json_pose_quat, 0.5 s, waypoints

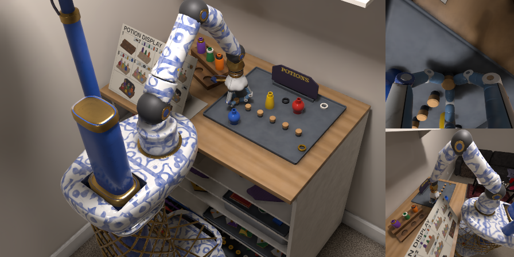R 497 -13 19, 1 0 -100, 100 4 1, 19, tips 0 -20 132, 14 8 131, -15 9 131. Base. Camera -718 -935 1409, 50 49 -71, 65 -76 -7
{"arm": {"position": [0.497, -0.013, 0.019], "rotation": [0.006, 0.692, 0.722, 0.003], "gripper": 0.019, "thumb": [0.000, -0.020, 0.132], "index": [0.014, 0.008, 0.131], "middle": [-0.015, 0.009, 0.131]}, "base": [0.000, 0.000, 0.000]}

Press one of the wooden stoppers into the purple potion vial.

{"arm": {"position": [0.496, 0.037, 0.053], "rotation": [0.000, 0.693, 0.721, 0.004], "gripper": 0.005, "thumb": [0.000, -0.011, 0.127], "index": [0.003, 0.001, 0.123], "middle": [-0.003, 0.002, 0.123]}}
